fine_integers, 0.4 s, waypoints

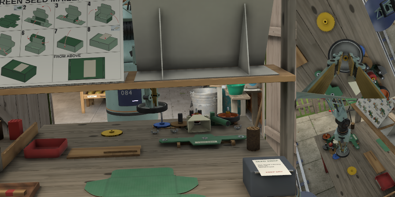R 629 127 978, -2 1 -100, -81 59 2, 21. Camera 2398 171 1363, -98 -3 -21, -2 100 -5
62941,12700,97813,14151,-27923,-211,2090

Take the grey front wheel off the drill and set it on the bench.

72995,6398,96073,10393,-29657,-36,0
